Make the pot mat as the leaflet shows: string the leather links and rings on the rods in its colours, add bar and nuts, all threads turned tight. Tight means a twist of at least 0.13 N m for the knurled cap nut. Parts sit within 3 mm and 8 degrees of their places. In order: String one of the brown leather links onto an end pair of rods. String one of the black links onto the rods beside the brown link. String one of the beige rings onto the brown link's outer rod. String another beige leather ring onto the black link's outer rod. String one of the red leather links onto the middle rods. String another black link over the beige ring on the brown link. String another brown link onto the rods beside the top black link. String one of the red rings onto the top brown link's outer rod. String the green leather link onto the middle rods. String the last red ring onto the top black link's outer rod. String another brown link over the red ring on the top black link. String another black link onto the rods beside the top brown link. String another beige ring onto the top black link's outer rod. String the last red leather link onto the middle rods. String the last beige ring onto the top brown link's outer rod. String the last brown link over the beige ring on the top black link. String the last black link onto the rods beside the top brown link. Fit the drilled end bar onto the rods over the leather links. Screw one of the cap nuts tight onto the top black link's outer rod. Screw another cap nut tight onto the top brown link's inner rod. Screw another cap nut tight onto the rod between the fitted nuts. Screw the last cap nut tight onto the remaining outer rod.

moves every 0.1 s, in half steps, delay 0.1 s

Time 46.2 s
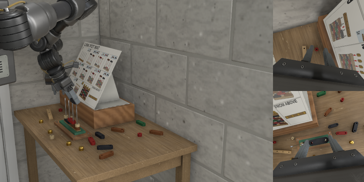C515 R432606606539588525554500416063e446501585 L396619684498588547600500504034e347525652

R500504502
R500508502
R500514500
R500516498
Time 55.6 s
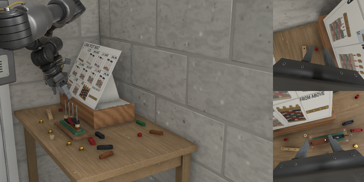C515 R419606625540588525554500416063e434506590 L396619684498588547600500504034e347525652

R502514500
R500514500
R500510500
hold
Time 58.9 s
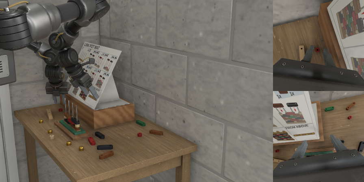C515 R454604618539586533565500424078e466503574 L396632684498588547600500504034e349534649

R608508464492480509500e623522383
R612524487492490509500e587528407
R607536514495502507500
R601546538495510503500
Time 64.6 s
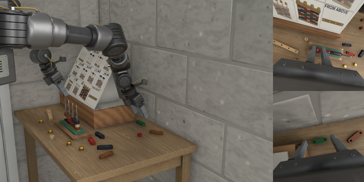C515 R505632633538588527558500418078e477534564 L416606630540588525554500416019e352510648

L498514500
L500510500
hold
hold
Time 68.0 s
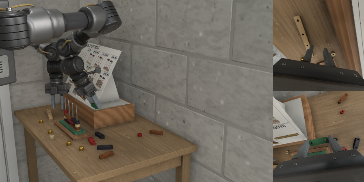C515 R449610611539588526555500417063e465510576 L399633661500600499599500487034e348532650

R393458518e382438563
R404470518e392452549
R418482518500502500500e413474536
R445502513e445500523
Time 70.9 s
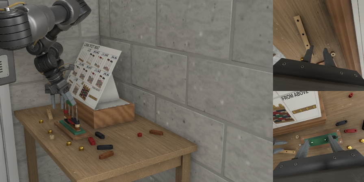C515 R425613615540588525553500415063e439509589 L399633661500600500599500487034e347532651

R500560500
R500556500
R500544500
R498530498500500500512
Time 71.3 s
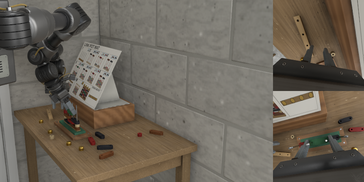C515 R426624615540588525553500415063e438519590 L399633661500600500599500487034e347532651

R498516498
hold
hold
hold
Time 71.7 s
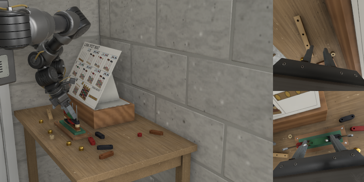C515 R425626615540588525553500415075e438520590 L399633661500600500599500487034e347532651

hold
R491488490e491486505
R481476479
R481454456
R491438436500500500460
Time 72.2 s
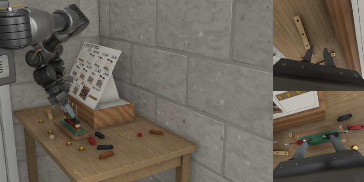C515 R423621611540588525553500415075e437516590 L399633661500600500599500487034e347532651

R515428423500500500460e514434490
R540432422500500500460e517416485
R567444430500500498462e537424476
R585462440e567448465
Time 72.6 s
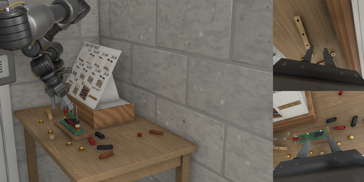C515 R429608596540588526554501416043e441502587 L399633661500600500599500487034e347532651

R600492462e595484453
R610516484e620516439
R611534501e624536430 L502500500
R610538509e626552416
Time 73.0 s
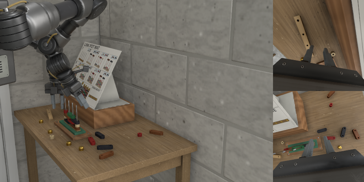C515 R451609592540588525554500416034e463503576 L399633661500600500599500487034e347532651

R608540510e622562401
R608538510e612568393
R608538508e600574387
R610536509e580566390
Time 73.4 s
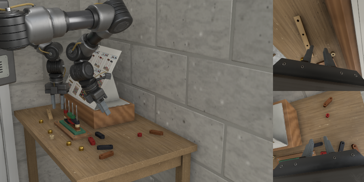C515 R472617594540588525553500415034e486516555 L399633661500600500599500487034e347532651

R610538507
R606538508
R598540511500498500500e529534440
R588542509e518540452
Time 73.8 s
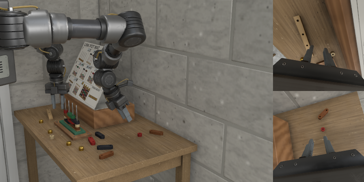C515 R494626596540588525554499416034e495525539 L399633661500600500599500487034e347532651

R564538507e512534467
R536530504
R511516504
R502506502502500500500
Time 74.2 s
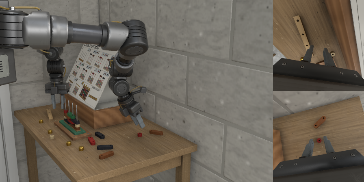C515 R504632596540588525554499416034e496529536 L399633661500600500599500487034e347531651

hold
R498498502
hold
R498508502
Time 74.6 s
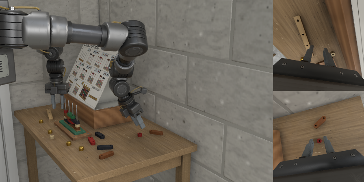C515 R504632597540588525554500416034e496530535 L399633661500600500599500487034e347532651

R498524500
R498536500
R500540502
R500538500
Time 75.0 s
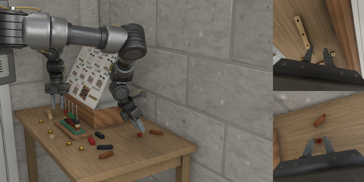C515 R503638597540588525554500416034e495534536 L399633661500600500599500487034e347532651

R500526500
R500512500
R500504500
hold
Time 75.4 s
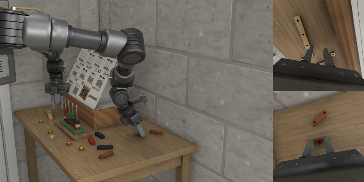C515 R503642597540588525554500416034e494537537 L399633661500600500599500487034e347532651

hold
R498500500500500500475
hold
hold
hold
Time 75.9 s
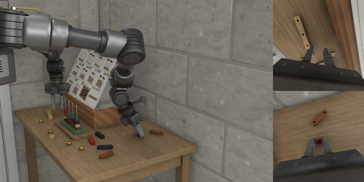C515 R503642597540588525554500416019e494537537 L399633661500600500599500487034e347532651

hold
hold
R500490500
R496474499
R484452501
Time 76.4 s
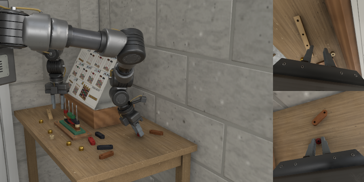C515 R503640597540588525554500416019e495536536 L399633661500600500599500487034e347532651

R461432503e505454509
R436424505
R413428508
R401440509
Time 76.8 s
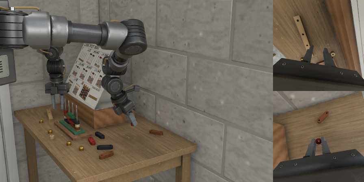C515 R492626597540588526554500416019e495527540 L399633661500600500599500487034e347532651

R395448508
R395452508e458468582
R393452510e438446601
R393452510e418426610
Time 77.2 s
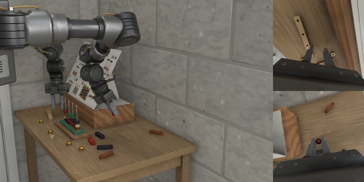C515 R471616599540588526554501416019e486520555 L399633661500600500599500487034e347532651

R391452508e405414605
R393452506e396420596
R393456506e384424588
R399462507e388440572
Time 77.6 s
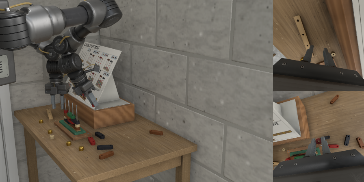C515 R449606600540588526554500416019e465504575 L399633661500600500599500487034e347531651

R410478505e393454559
R432494505e414472542
R461512501e445494527
R482518501e480510513
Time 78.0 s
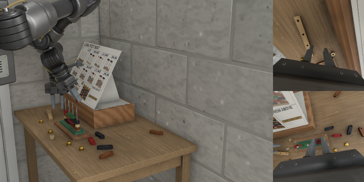C515 R436604601540588525554500416019e450498583 L399633661500600500599500487034e347532651

hold
hold
hold
hold
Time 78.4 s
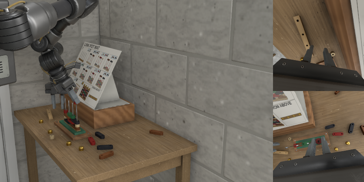C515 R434606601540588525554500416019e447500584 L399633661500600500599500487034e347532651

R500504500
R500508498
R500514498
R500516500
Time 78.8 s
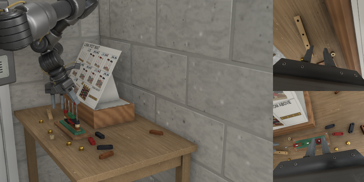C515 R434607601540588525554500416019e447501585 L399633661500600500599500487034e347532651

hold
R500504500
hold
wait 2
R500508500
